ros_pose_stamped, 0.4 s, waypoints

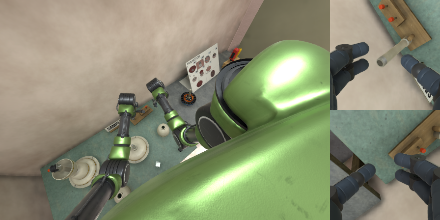R 511 -312 230, 14 17 -97, 49 84 22, 23, tips 0 -21 146, 12 20 147, -12 20 147. L 557 -136 273, 46 -31 -83, -59 60 -54, 40, tips 0 29 145, 12 -28 147, -12 -28 147. Base. Camera 86 -42 1051, 38 -30 -87, -61 -79 0
right_pose: {position: {x: 0.5113, y: -0.3116, z: 0.2303}, orientation: {x: 0.259, y: 0.959, z: 0.104, w: 0.048}}
right_gripper: {position: 0.0232}
right_thumb: {thumb_x: 0.0000, thumb_y: -0.0207, thumb_z: 0.1456}
right_index: {index_x: 0.0115, index_y: 0.0196, index_z: 0.1467}
right_middle: {middle_x: -0.0115, middle_y: 0.0196, middle_z: 0.1467}
left_pose: {position: {x: 0.5567, y: -0.1359, z: 0.2732}, orientation: {x: -0.378, y: 0.880, z: -0.242, w: 0.155}}
left_gripper: {position: 0.0396}
left_thumb: {thumb_x: 0.0000, thumb_y: 0.0287, thumb_z: 0.1452}
left_index: {index_x: 0.0115, index_y: -0.0280, index_z: 0.1466}
left_middle: {middle_x: -0.0115, middle_y: -0.0280, middle_z: 0.1466}
base: {forward: 0.0000, left: 0.0000, turn_left: 0.000}

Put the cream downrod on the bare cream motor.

right_pose: {position: {x: 0.5120, y: -0.3115, z: 0.1316}, orientation: {x: 0.259, y: 0.959, z: 0.104, w: 0.047}}
right_gripper: {position: 0.0239}
right_thumb: {thumb_x: 0.0000, thumb_y: -0.0210, thumb_z: 0.1457}
right_index: {index_x: 0.0115, index_y: 0.0204, index_z: 0.1468}
right_middle: {middle_x: -0.0115, middle_y: 0.0204, middle_z: 0.1468}
left_pose: {position: {x: 0.5611, y: -0.1357, z: 0.1696}, orientation: {x: -0.280, y: 0.912, z: -0.237, w: 0.182}}
left_gripper: {position: 0.0399}
left_thumb: {thumb_x: 0.0000, thumb_y: 0.0290, thumb_z: 0.1452}
left_index: {index_x: 0.0115, index_y: -0.0276, index_z: 0.1461}
left_middle: {middle_x: -0.0115, middle_y: -0.0276, middle_z: 0.1461}
base: {forward: -0.0001, left: 0.0000, turn_left: 0.000}
